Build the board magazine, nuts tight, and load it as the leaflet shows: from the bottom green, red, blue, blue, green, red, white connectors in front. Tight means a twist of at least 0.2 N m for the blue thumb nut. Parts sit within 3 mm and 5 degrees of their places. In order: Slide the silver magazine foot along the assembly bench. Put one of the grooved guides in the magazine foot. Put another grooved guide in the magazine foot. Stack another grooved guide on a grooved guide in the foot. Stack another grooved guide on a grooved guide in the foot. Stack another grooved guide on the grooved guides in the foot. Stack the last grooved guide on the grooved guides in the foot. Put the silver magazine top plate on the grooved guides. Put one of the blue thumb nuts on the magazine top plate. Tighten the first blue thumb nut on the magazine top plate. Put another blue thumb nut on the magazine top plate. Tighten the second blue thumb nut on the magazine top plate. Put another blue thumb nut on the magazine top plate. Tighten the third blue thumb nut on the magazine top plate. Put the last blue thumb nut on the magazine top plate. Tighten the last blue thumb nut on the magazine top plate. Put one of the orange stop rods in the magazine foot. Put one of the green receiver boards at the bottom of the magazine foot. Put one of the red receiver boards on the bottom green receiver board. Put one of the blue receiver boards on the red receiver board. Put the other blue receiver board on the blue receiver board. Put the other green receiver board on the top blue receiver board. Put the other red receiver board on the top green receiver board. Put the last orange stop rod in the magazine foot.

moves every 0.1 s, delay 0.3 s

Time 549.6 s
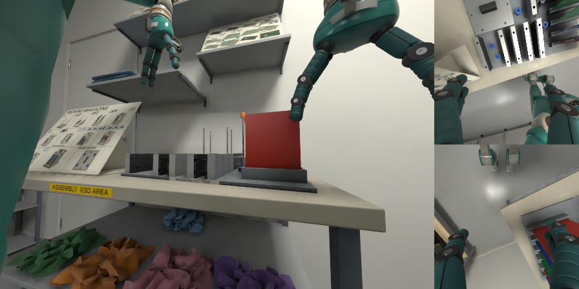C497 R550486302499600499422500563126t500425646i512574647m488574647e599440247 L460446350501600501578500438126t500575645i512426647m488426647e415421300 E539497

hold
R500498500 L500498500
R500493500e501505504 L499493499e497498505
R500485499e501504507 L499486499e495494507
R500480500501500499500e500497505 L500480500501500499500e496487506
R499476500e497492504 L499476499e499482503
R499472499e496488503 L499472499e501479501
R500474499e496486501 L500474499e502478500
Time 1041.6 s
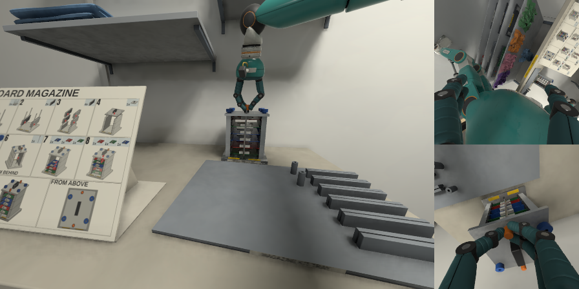C516 R528506384505597525409494541003t500489645i512509646m488510646e586447326 L442539157520558579474425561126t500575645i512426647m488426647e503507091 E454516

hold
R499498499
R499496499
R499498499500500498500
R500501500500500499500
hold
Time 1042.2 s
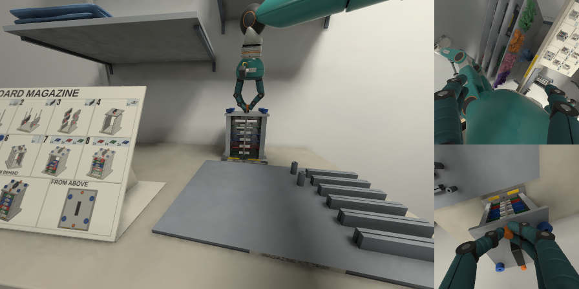C516 R527506384505597525409494541003t500489645i512509646m488510646e586447326 L442538157520558579474425561126t500575645i512426647m488426647e503507091 E454516

R500500499500500500500
hold
hold
hold
R499499499500500499500i500487495
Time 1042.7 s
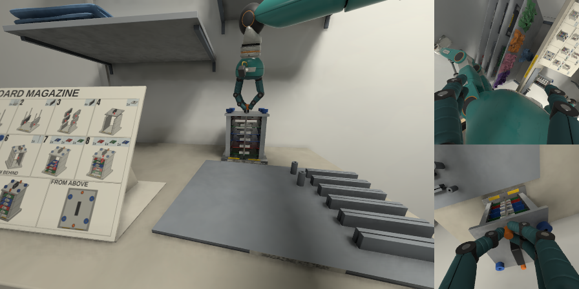C516 R527506384507596525409495541003t500489645i512509646m488510646e585447326 L442538157520558579474425561126t500575645i512426647m488426647e503507091 E454516

R499497499
hold
R500500499501500501500
R501503498502500501500
R501505499502500501500
R500499500500500500500
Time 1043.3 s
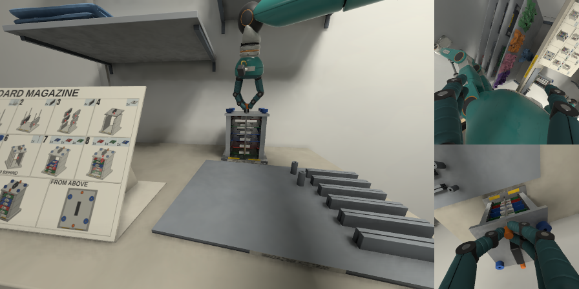C516 R527505384507596526409496541003t500489645i512509646m488510646e585447326 L442538157520558579474425561126t500575645i512426647m488426647e503507091 E454516

R500497499
hold
hold
hold
hold
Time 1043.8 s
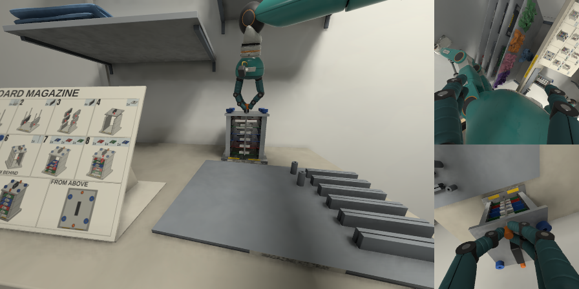C516 R527505384507596527409495541003t500489645i512509646m488510646e586447326 L442538157520558579474425561126t500575645i512426647m488426647e503507091 E454516

hold
R500498499
R500497499
R499499500499500499500
R499502500497500498500
R499505501496500498500
R500500500500500500500
hold
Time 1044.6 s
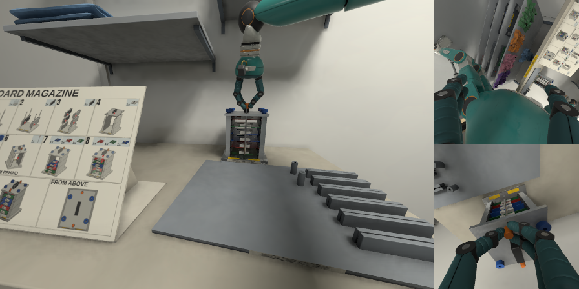C516 R527505384508597525409497541003t500489645i512509646m488510646e585447327 L442539157520558579474425561126t500575645i512426647m488426647e503507091 E454516

hold
hold
hold
hold
hold
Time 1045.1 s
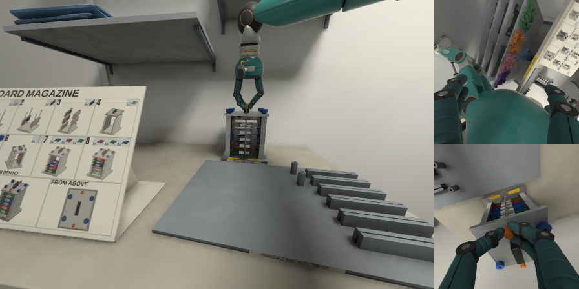C516 R527505384508596526409497541003t500489645i512509647m488510646e585447327 L442539157520558579474425561126t500575645i512426647m488426647e503507091 E454516

R500498500
R500496500
R500498500499500501500
R501503501498500502500
R501506502497500502500
R500505501497500501500
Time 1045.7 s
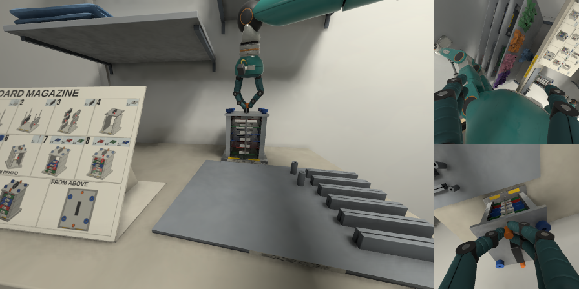C516 R527504384507597525409496541003t500489645i512509647m488510646e585447327 L442539157520558579474425561126t500575645i512426647m488426647e503507091 E454516

R500504500
R500503500
R500503500
R500503500
R500503499
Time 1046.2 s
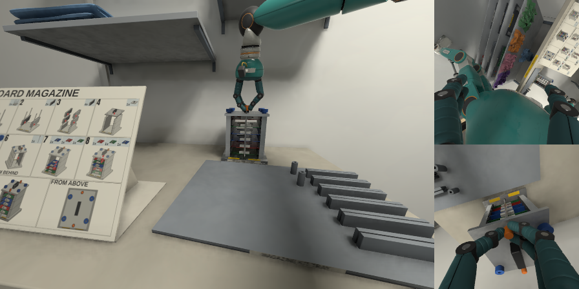C516 R528507385506598521409496541003t500489645i512509647m488510646e584447327 L442539157520558579474425561126t500575645i512426647m488426647e503507091 E454516

R500502499i500486493
hold
hold
R500500500i500487494
Rt500509496i500494498m500492497
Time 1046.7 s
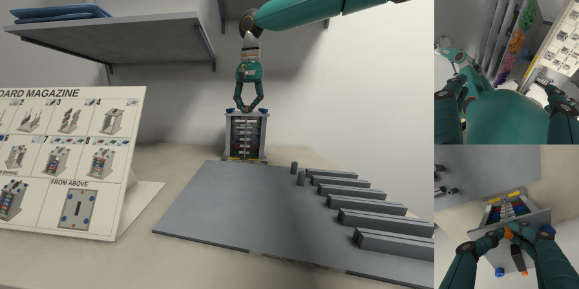C516 R527508385506597522409496541003t500489645i512509646m488510646e584448327 L442538157520558579474425561126t500575645i512426647m488426647e503507091 E454516

Rt500499500i500501500m500500501
Rt500498500i500502500m500502500
Rt500497500i500503500m500503500
Rt500497499i500504499m500504499
R500499500t500491500i500510500m500509500
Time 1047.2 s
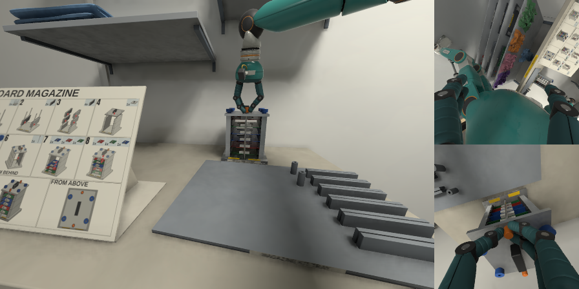C516 R527508385506597521409496541007t500487645i512511647m488512647e584448327 L442539157520558579474425561126t500575645i512426647m488426647e503507091 E454516

Ri500510500m500510500
Rm500506500
Ri500503500
hold
hold
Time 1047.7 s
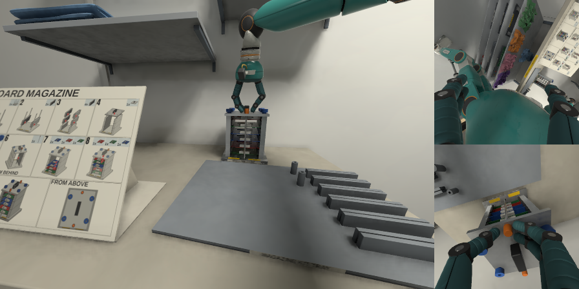C516 R527508385506598521409496541025t500478645i512521646m488522647e584448327 L442539157520558579474425561126t500575645i512426647m488426647e503507091 E454516

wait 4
R500486500t500494500i500505500m500505500
R497476499501500500500t500486500i500514500m500514500
R489488495504501502500t500479500i500522500m500522500
R482507493508501503500t500474500i500526500m500526500
R482516494513502504500t500472500i500528500m500528500
R485518494516502505500t500478500i500522500m500522500
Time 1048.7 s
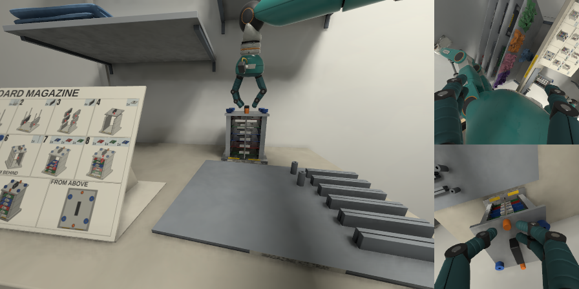C516 R525502384505597524409494542049t500466646i512532647m488532647e584447327 L442539157520558579474425561126t500575645i512426647m488426647e503507091 E454516

R488518494518502506500
R489517494518502507500
R490516495518502506500
R491515496518502506500
R491515496517502506500
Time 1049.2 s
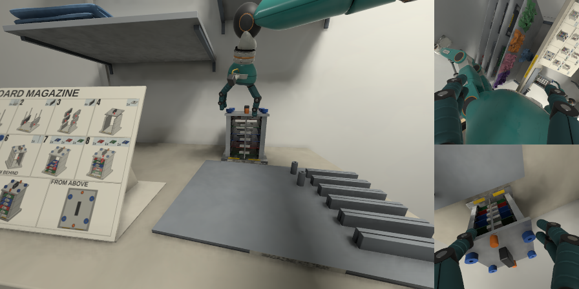C516 R518510381498587549412475540106t500438646i512561647m488561647e589449326 L442539157520558579474425561126t500575645i512426647m488426647e503507091 E454516

R492515496517502505500
R493516497518502505500e489505507
R494517498518502505500
R493516499518502505500
R494517499518502504500
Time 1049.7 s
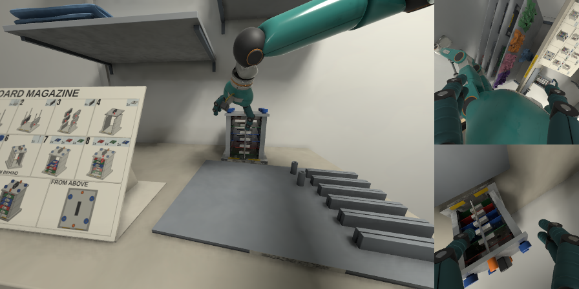C516 R513519379492566575417454531108t500437646i512562647m488562647e586453328 L442539157520558579474425561126t500575645i512426647m488426647e503507091 E454516

R494517500518502504500
R495518500518502505500
R495520500518502505500
R495521501518502504500
R495522501517502503500e467533507
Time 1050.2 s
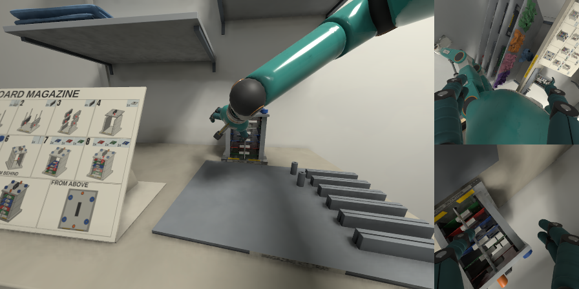C516 R509528379490536593423438516108t500437646i512562647m488562647e574463334 L442539157520558579474425561126t500575645i512426647m488426647e503508091 E454516

R496522502515502503500
R498516508511501502500
R501507513507501501500
R501503509
hold
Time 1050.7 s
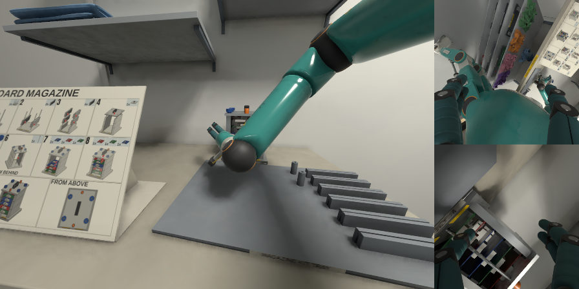C516 R507539380491506599428430498108t500437646i512562647m488562647e559479337 L442538157520558579474425561126t500575645i512426647m488426647e503507091 E454516

hold
hold
hold
R501500502
R501500505
R501500506
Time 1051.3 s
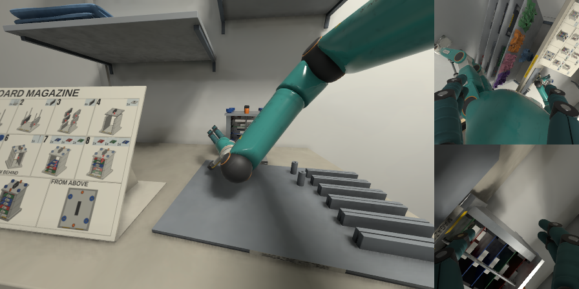C516 R507540383492502600429430495108t500437646i512562647m488562647e559481337 L442538157520558579474425561126t500575645i512426647m488426647e503507091 E454516

R501500506
R501501506
R501501505
R501500505
R501500506
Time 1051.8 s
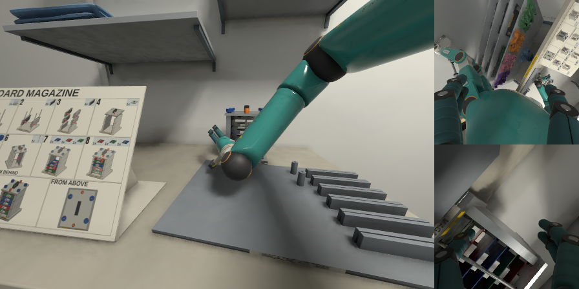C516 R508540386492502600429430495108t500437646i512562647m488562647e559481337 L442538157520558579474425561126t500575645i512426647m488426647e503507091 E454516

R501500506
R501500505
R501501504
R501502502
hold
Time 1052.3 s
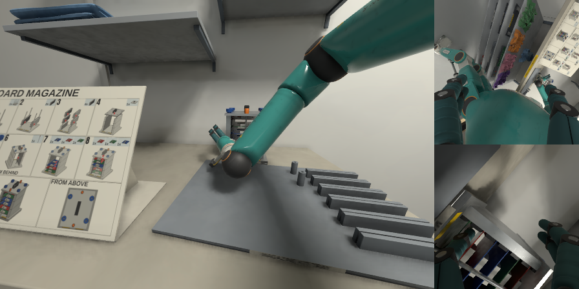C516 R508540389492502600429430495108t500437646i512562647m488562647e560480337 L442538157520558579474425561126t500575645i512426647m488426647e503507091 E454516

R500502500
R500503500
R500503500
R500500500
hold
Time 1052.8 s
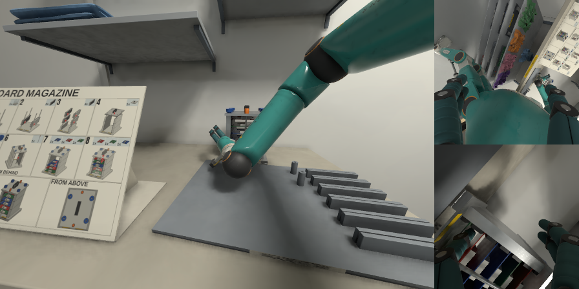C516 R508541390492501600429430495107t500438646i512562647m488562647e560481337 L442538158520558579474425561126t500575645i512426647m488426647e503507091 E454516

Rt500498499
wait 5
R500501499
R500501498
R499501497
R499500497t500498500
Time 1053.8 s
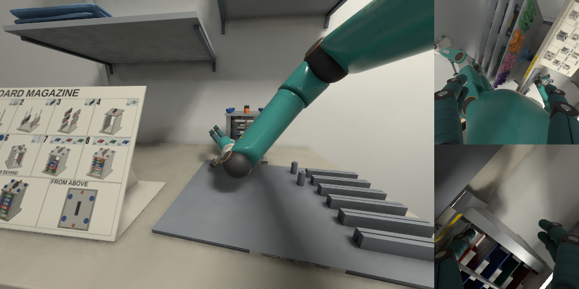C516 R508541389492502600429430495107t500438645i512562647m488562647e560481337 L442538157520558579474425561126t500575645i512426647m488426647e503507091 E454516

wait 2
Rt500497500
Rt500497499
hold
R500500500
R500499500
hold
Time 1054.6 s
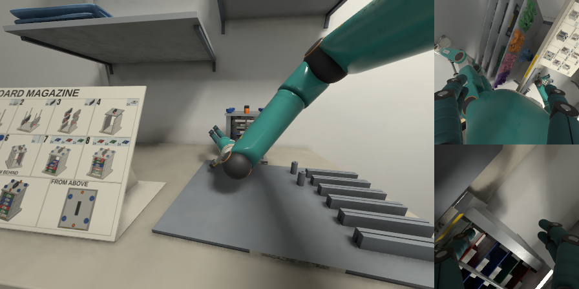C516 R508540388492502600429430495108t500437645i512562647m488562647e560481337 L442538157520558579474425561126t500575645i512426647m488426647e503507091 E454516

R500499499
R499499493t500499500
R498498488
R497494487t500501501
R497490488t500502501
R499486494
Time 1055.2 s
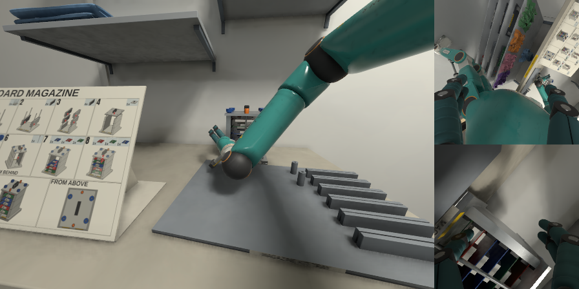C516 R508540385492502600429430495110t500435645i512562647m488562647e560481337 L442538157520558579474425561126t500575645i512426647m488426647e503507091 E454516

R500484499
R500489500
hold
hold
R504503492t500495500i500505500m500505500
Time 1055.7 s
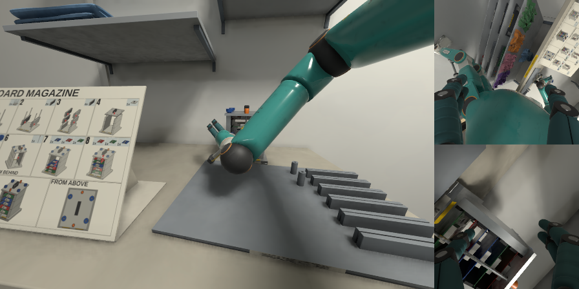C516 R507533382492502600429430496108t500437646i512562647m488562647e562477337 L442538157520558579474425561126t500575645i512426647m488426647e503507091 E454516

R509506484501499499500e502502500
R517509484501497497500e508501499
R524511489501495496500e515500498
R527513492501494495500
R527513494501495495500
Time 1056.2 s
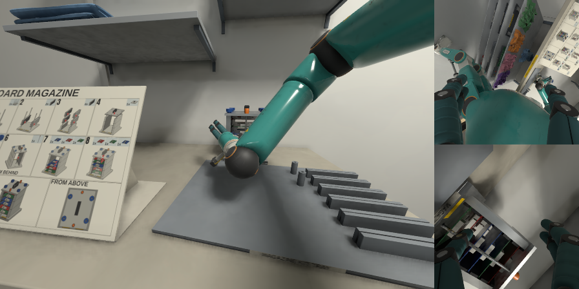C516 R511535377490501599428431493118t500432646i512567647m488567647e564478337 L442538157520558579474425561126t500575645i512426647m488426647e503507091 E454516

R521508501e522504496
R515504507500499499500
R508501506
R502500502
hold
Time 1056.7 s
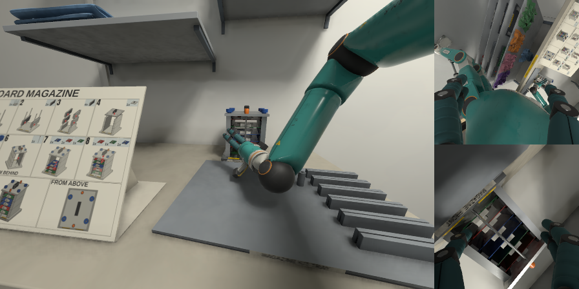C516 R524541376483501599424436487118t500431646i512567647m488567647e574479335 L442539157520558579474425561126t500575645i512426647m488426647e503507091 E454516

hold
R500500501
R500500503
R500500505
R499500505
R499499505
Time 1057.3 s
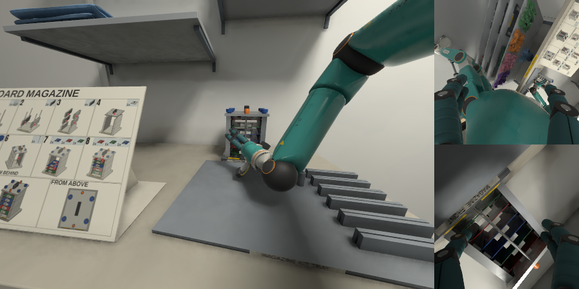C516 R524541378483501598424436487118t500431646i512567647m488567647e575479335 L442539157520558579474425561126t500575645i512426647m488426647e503507091 E454516

R500499505
R500500506
R500500506
R499500505
R499500505
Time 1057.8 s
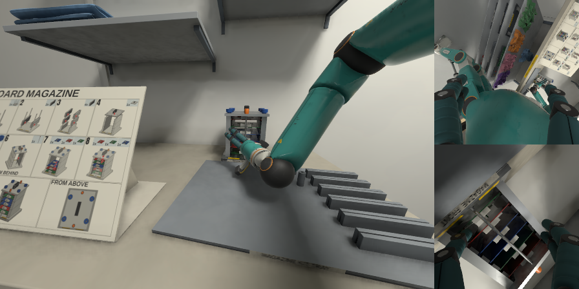C516 R524541381483501598424436487118t500431646i512567647m488567647e575478335 L442539157520558579474425561126t500575645i512426647m488426647e503507091 E454516

R500500506
R500500506
R500499506
R499499505
R500500505
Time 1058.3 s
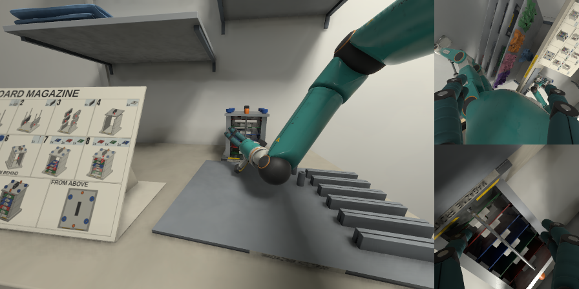C516 R524541384483501598424436487118t500431646i512567647m488567647e575478335 L442539157520558579474425561126t500575645i512426647m488426647e503507091 E454516

R499500504
R498500502
hold
R498501500
R497500500
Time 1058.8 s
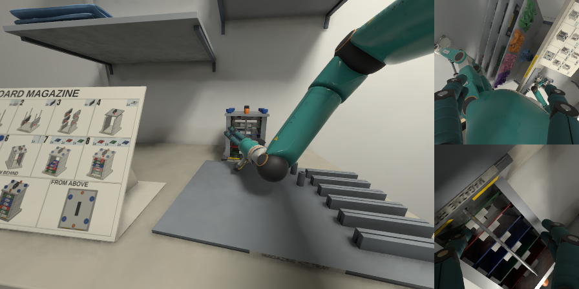C516 R523540386483501598424436487118t500431646i512567647m488567647e575478335 L442539157520558579474425561126t500575645i512426647m488426647e503507091 E454516

R497500500
R498500501
R498500501
Rt500501500
hold
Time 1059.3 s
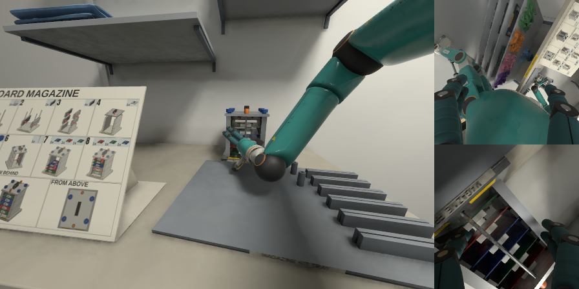C516 R522541386483501599424436487118t500431646i512567647m488567647e574478335 L442539157520558579474425561126t500575645i512426647m488426647e503507091 E454516

hold
R499500499
R499500499
R499500498
R499500498t500502500
R498500498
Rt500503500
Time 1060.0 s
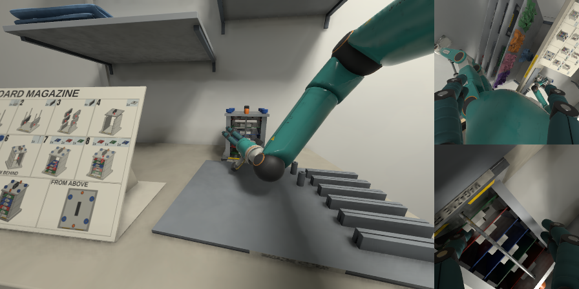C516 R522540386483501599424436487119t500431645i512567647m488567647e574478335 L442539157520558579474425561126t500575645i512426647m488426647e503507091 E454516

hold
Rt500504501
R499500499
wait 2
Rt500504502
Rt500505502
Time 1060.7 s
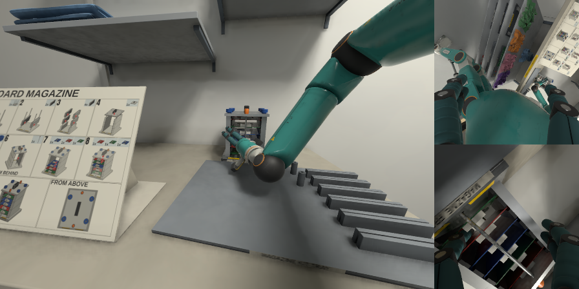C516 R521540385483501599424437487119t500431645i512567647m488567647e574478335 L442539157520558579474425561126t500575645i512426647m488426647e503507091 E454516

R499500499
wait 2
R499500499
R501500499
R503500499
R504500499t500504501
R504500496
R503500491t500500499
R502500487t500497499e498500501
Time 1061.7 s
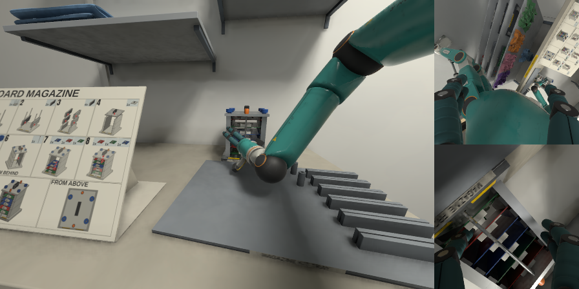C516 R522540385483501598424436487115t500434646i512567647m488567647e575478335 L442539157520558579474425561126t500575645i512426647m488426647e503507091 E454516

R502500484e497501501
R501496486
R501489492
R500486497t500499500
R500486499
